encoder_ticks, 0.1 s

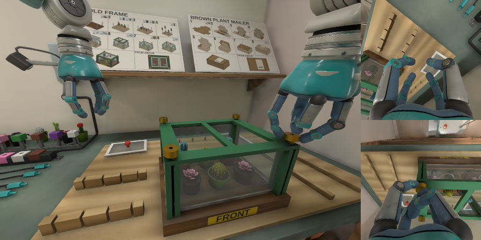R joints 110 82 -106 143 -90 69 -143, 323 -276 1018, 15 -5 -99, 72 69 7, 18, tips 0 -15 123, -17 0 79, 0 17 125, 10 0 104. L joints 116 39 -115 81 -53 67 128, 516 136 1042, 0 0 -100, 20 98 0, 35, tips 0 24 123, 24 0 123, 0 -25 123, -24 0 123. Torso joints 470. Base. Camera 168 -21 1109, 93 -22 -29, -23 -97 0
3300,2976,838,3673,1024,2829,419,18,0,-15,123,-17,0,79,0,17,125,10,0,104,3371,2491,739,2971,1448,2806,3499,35,0,24,123,24,0,123,0,-25,123,-24,0,123,470,0,0,2048

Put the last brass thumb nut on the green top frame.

3300,2975,838,3672,1024,2829,420,20,0,-22,123,-18,0,79,0,21,125,12,0,102,3371,2491,739,2971,1448,2806,3499,36,0,24,123,24,0,123,0,-25,123,-24,0,123,470,0,0,2048
